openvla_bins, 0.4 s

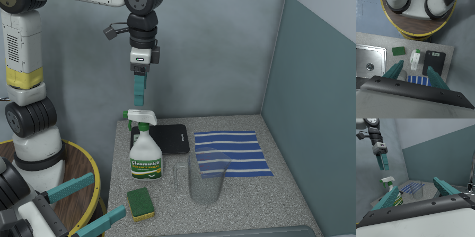R -154 156 630, 74 -34 58, 67 41 -62, 110. L -104 -72 859, -11 80 60, 0 -60 80, 76. Camera 794, 1 -80 -60

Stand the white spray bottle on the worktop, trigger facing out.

done
